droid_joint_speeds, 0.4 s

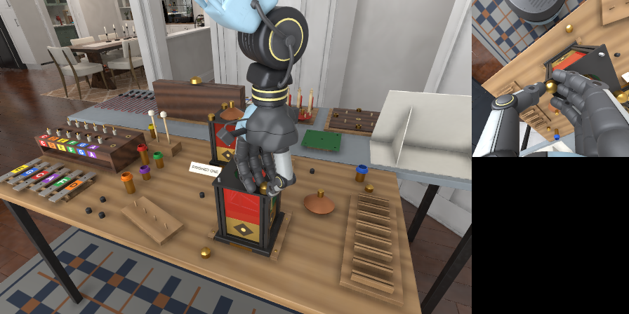R joints 0 22 -40 118 20 47 -97, 519 -298 215, 1 1 -100, 71 71 1, 19, tips 0 -20 175, 30 12 175, 0 22 178, -30 12 175. Torso joints 481. Base. Camera 99 -362 541, 81 25 -53, 27 -96 -4

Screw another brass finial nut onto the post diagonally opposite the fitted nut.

[-0.33, 0.12, -0.41, 0.01, 0.24, 0.05, 1.51, 0.97, 0.000, -0.009, 0.003, 0.000, 0.003, 0.002, 0.000, 0.005, 0.003, 0.000, 0.003, 0.002, 0.000, 0.000, 0.000, 0.000]
